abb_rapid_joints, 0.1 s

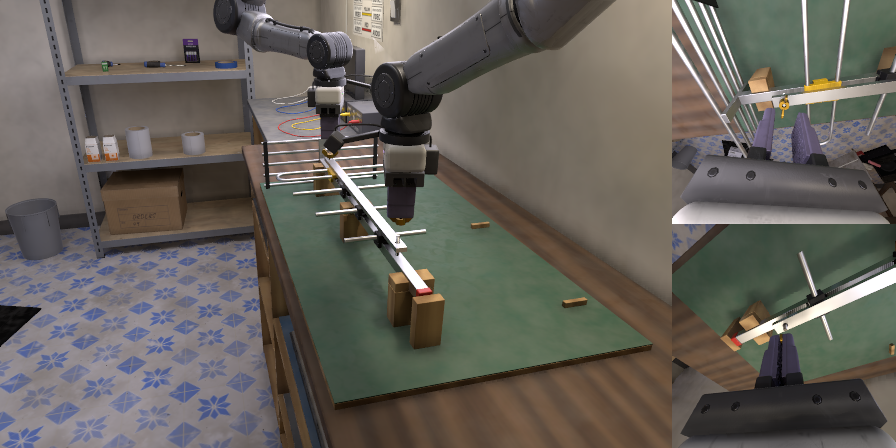R joints 19 67 -119 130 -8 -62 -56, 7 -305 170, 0 0 -100, 33 94 0, 2. L joints -34 33 -54 130 -11 -85 40, 22 137 176, 1 0 -100, -36 -93 -1, 24. Torso joints 672. Base. Camera -277 -950 463, 25 87 -41, 96 -28 0
T_ROB_R: MoveAbsJ [19.2,66.9,-118.8,130.0,-8.3,-62.2,-56.0], vmax, fine, tool0;
T_ROB_R: g_MoveTo 2.5;
T_ROB_L: MoveAbsJ [-34.4,33.4,-53.9,129.9,-11.4,-84.6,39.7], vmax, fine, tool0;
T_ROB_L: g_MoveTo 24.0;
Set_torso [672.3];
Set_base [0.0,0.0,0.0];

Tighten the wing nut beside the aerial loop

T_ROB_R: MoveAbsJ [19.3,66.8,-118.7,130.2,-8.2,-62.4,-56.0], vmax, fine, tool0;
T_ROB_R: g_MoveTo 0.5;
Set_base [0.1,-0.2,0.0];
